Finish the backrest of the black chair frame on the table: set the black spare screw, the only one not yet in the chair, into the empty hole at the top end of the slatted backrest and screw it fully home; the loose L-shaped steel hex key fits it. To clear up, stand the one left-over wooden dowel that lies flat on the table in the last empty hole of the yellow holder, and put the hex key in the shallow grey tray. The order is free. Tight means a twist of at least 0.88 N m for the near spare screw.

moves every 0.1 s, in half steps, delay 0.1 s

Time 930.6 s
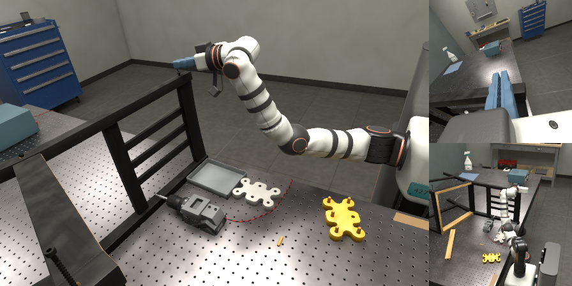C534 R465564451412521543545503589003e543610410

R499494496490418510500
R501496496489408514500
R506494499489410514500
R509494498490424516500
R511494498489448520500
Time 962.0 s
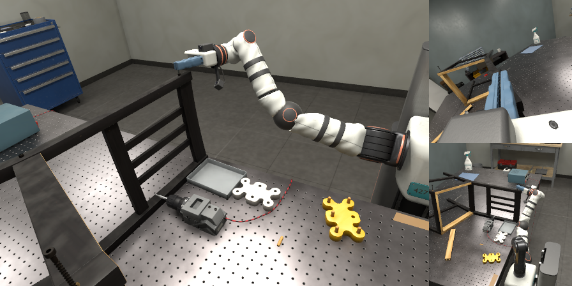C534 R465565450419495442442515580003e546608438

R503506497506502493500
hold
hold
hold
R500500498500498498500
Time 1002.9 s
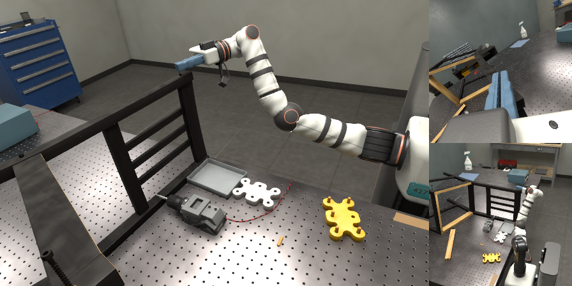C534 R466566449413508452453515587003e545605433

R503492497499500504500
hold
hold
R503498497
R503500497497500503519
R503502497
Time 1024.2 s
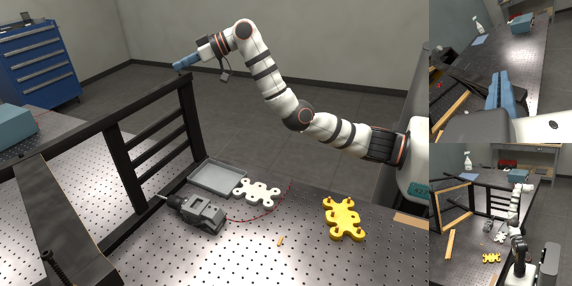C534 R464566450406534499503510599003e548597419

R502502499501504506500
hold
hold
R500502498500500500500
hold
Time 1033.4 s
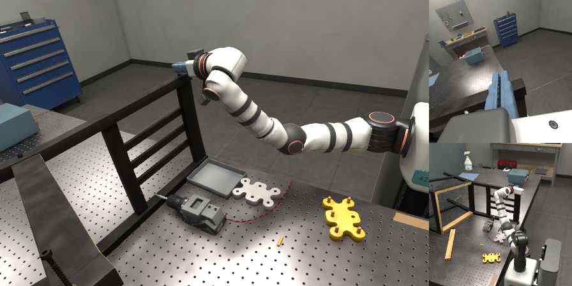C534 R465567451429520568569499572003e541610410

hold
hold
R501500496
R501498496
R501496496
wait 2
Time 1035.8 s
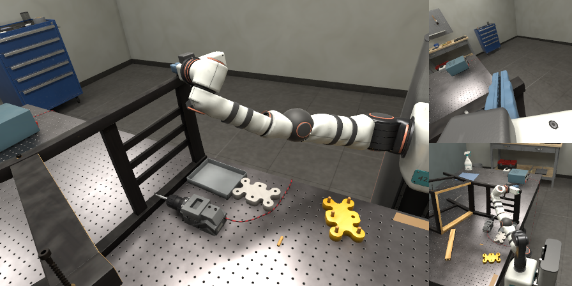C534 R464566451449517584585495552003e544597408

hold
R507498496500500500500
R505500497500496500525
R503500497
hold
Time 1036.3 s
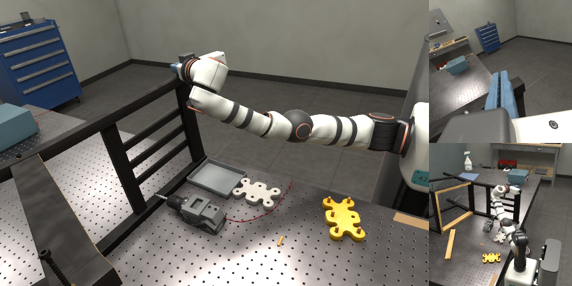C534 R464566451448517583584495554003e544599408

hold
R504500499
hold
hold
hold
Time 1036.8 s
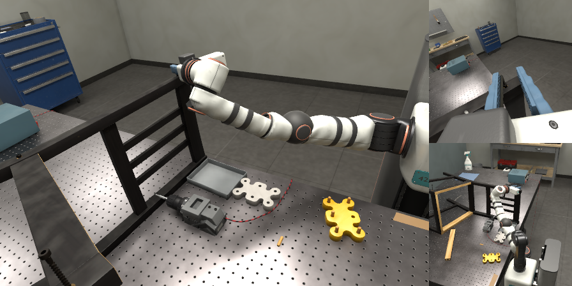C534 R464567451448517584584495553031e544599408

R502498499
hold
hold
R502500500
hold
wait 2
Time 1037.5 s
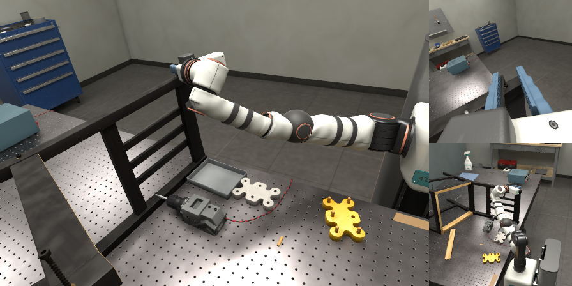C534 R464567451448517584584495553031e544598408

hold
hold
R506498501
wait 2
R504500501
hold
R504500501500500502482
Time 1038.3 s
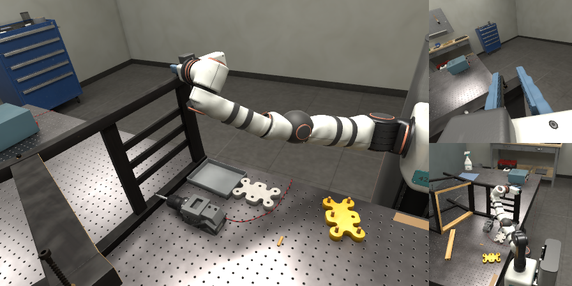C534 R464567451448517584584495553031e544599408

R504498501
R503498503500500500500
hold
hold
R504498499500500500487
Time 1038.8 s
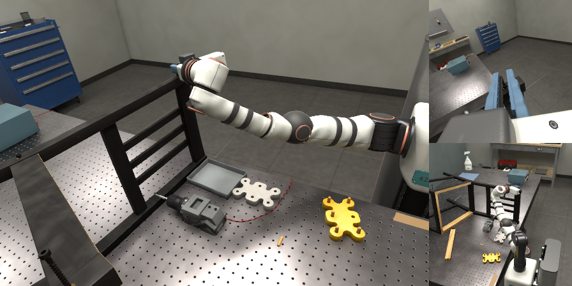C534 R464567451448517584584496553013e544599408

hold
hold
hold
hold
hold
R504500501496490499500
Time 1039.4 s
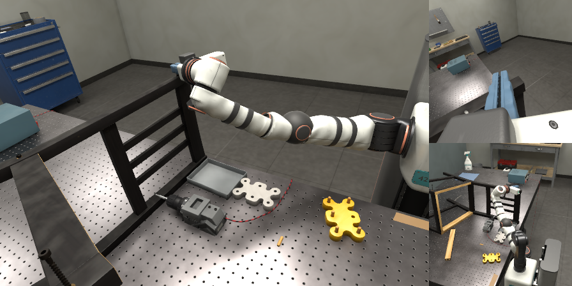C534 R464567451447518583584495554003e544599408

R504500499492480498500
R504500499494476501500
R502500499493472503500
R502498499494472501500
R502496499496474501500
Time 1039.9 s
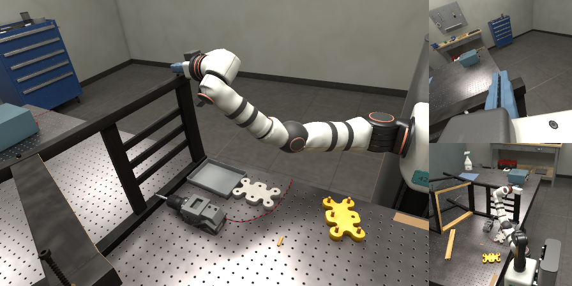C534 R464567451431520570571499570003e542608410

R502496499496478501500
R502496499498484501500
R504496499500492502500
hold
hold
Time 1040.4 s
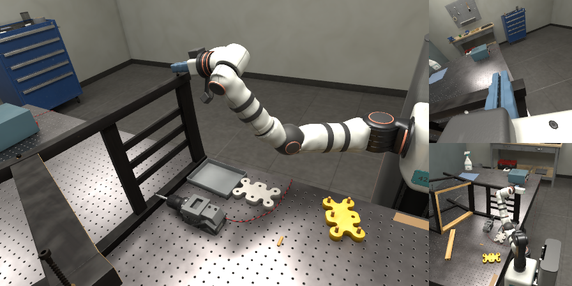C534 R464567451423521561562501578003e541611413

hold
R504496499
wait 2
R504496499500494500500
R504496499498486501500
R504496499498486501500
R504496499500490502500
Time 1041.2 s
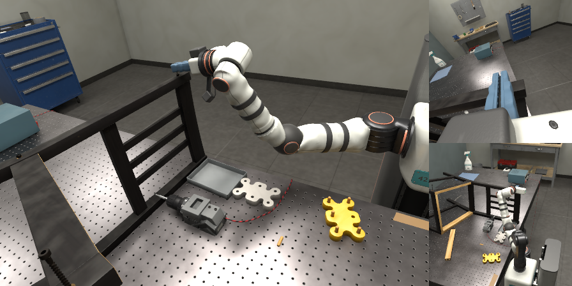C534 R463566451419521555557502582003e541612414

hold
R504498499500498500500
hold
hold
hold
R504496499
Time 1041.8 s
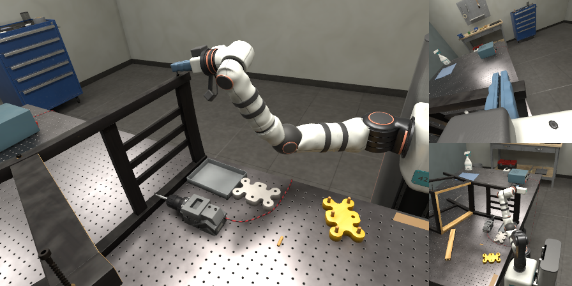C534 R463566451417521552553502584003e540613416

R504492499
R504488499
R502488499
R500492500
hold
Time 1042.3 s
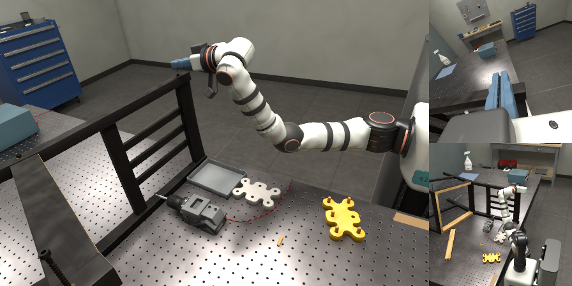C534 R464564451417521552554502584003e541610414

hold
hold
hold
Re501496494
Re505492487
R504496499e508490483
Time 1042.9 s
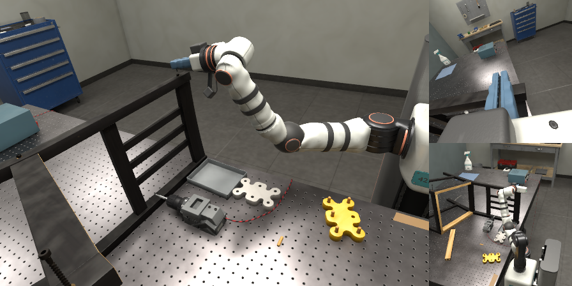C534 R463564451417521552554502584003e541610413

Re510490484
R502498499e511490486
Re512492493
Re509494496
hold
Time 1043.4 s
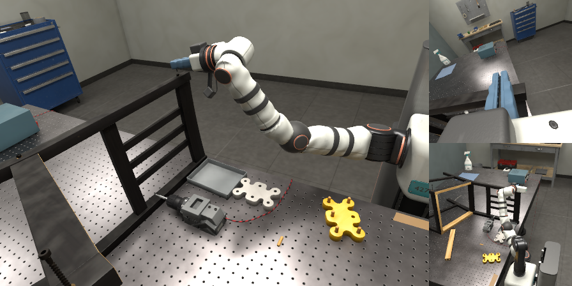C534 R463564451417521552554502584003e544607409

hold
hold
hold
R502502500493478494500
R500504500488454491500
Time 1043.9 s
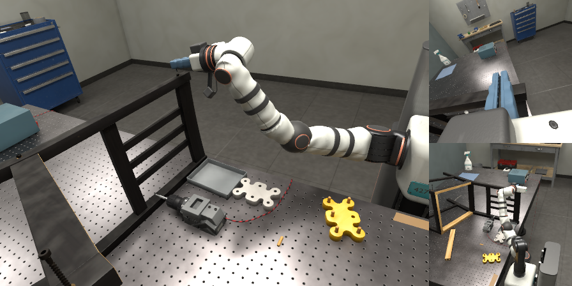C534 R463564451416522550552502586003e544607409

R502504500486440489500
R503504497489438487500
R506504493490448490500
R506502493494462492500
R503502495499478498500
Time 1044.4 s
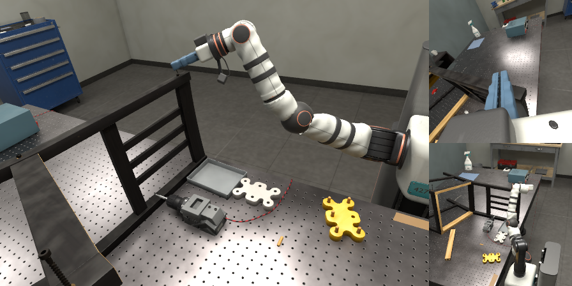C534 R463566450406534502505510599003e547598418

R503500497500490500500
R501500496500498500500
hold
hold
hold
hold
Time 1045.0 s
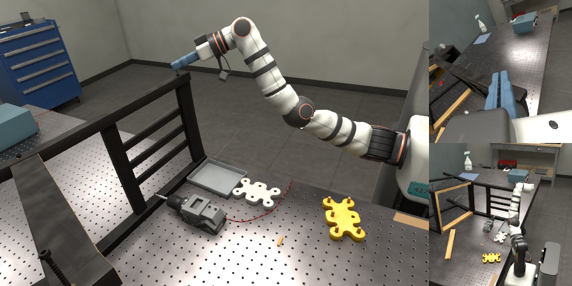C534 R463566450406535495498510599003e548595420

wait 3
R500498498494482515500
R501494496491462531500
R504492501489454537500
R508492500486450536500e491538564
R511494498483448531500e507512559
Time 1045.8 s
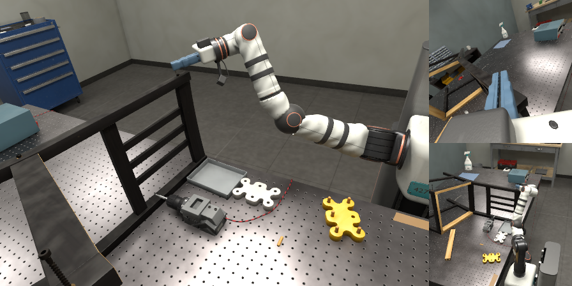C534 R463565450406514468470513594003e545603427

R510496500481450528500
R508500502485468519500
R506504499494490507500
hold
hold
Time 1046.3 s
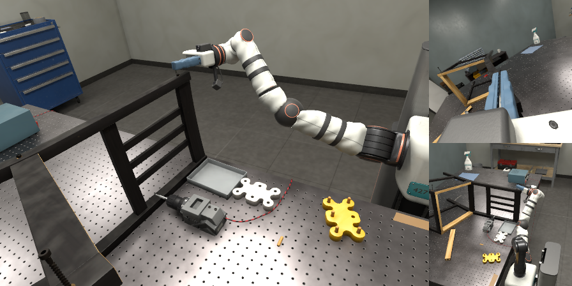C534 R464565450419494442442515580003e546605438

hold
hold
R502504499500504500500
R505506497500506500500
R505504495502504500500
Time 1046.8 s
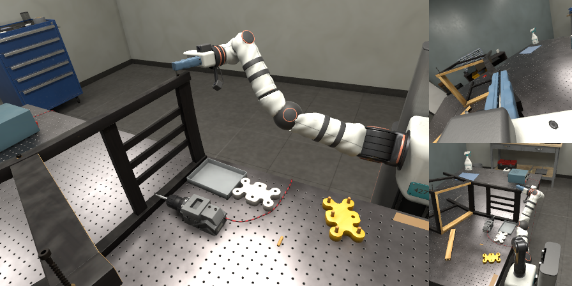C534 R464566450417494444444515582003e545610439

R507502497502502499500
R507502497503504497500
R505502497503504497500
R502504499503504495500
R502502499504504493500
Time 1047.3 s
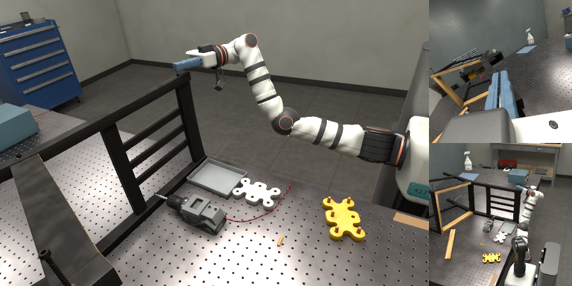C534 R464566450415498447447515584003e544612438

R503500497503502495500
R503500497502500499500
hold
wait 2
R504498499
R502500499500502498500
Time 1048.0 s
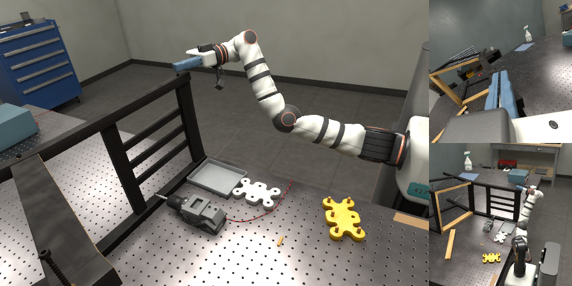C534 R464566449415501448449515584003e545609437

R500502498503502497500
R501504496506502493500
R499506496507504489500
R499506496507506489500
R499506496506508491500
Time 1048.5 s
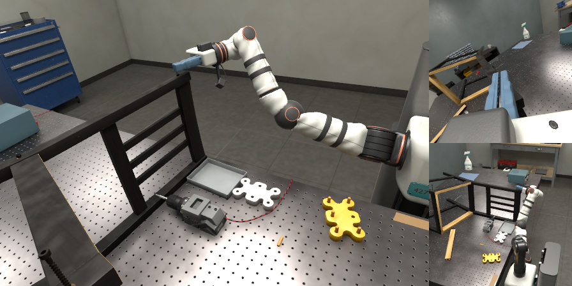C534 R464566449414506450451514586003e546604434

R499506498504512491500
R499506498504516493500
R500504498503520497500
R500504498503520497500
R501504496503516497500
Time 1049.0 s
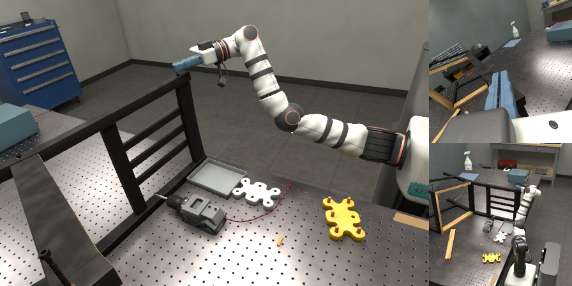C534 R464567449408512463465514593003e544608431

hold
R501504496
hold
hold
hold
R500504498503510497500
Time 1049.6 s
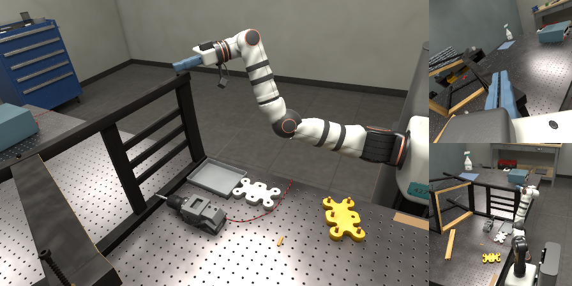C534 R464567449406513468469513594003e543610431

R500504498503516497500
R500504498503520497500
R500504498503520495500
hold
R501504496
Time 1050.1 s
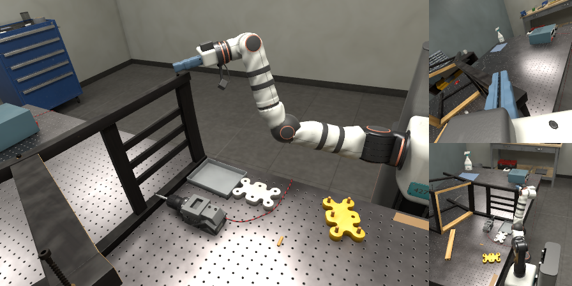C534 R464567450403514480481512597003e542613429

hold
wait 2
R500504498503512497500
R500504498503520497500
R500504498503522495500
R500504498503520495500
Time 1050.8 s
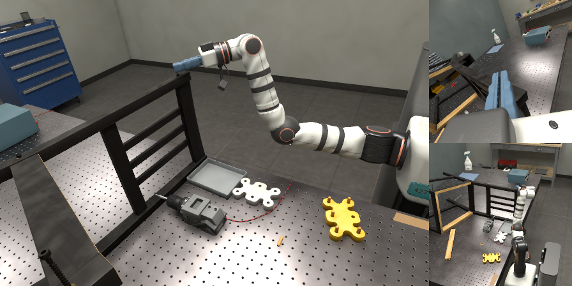C534 R464567450402515486488511599003e542615429

R501504496503514497500
hold
hold
hold
R500504498
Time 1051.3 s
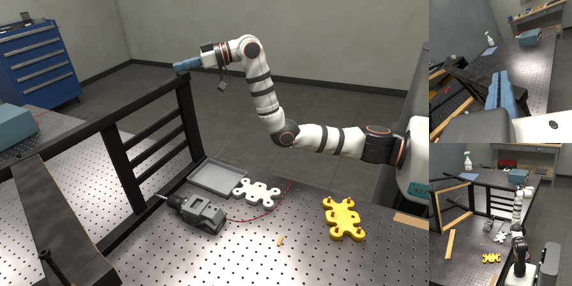C534 R464567450401516493495511599003e541615427

hold
hold
R500504498501512496500
R500504498503520495500
R500504498503524495500
R500504498503526495500
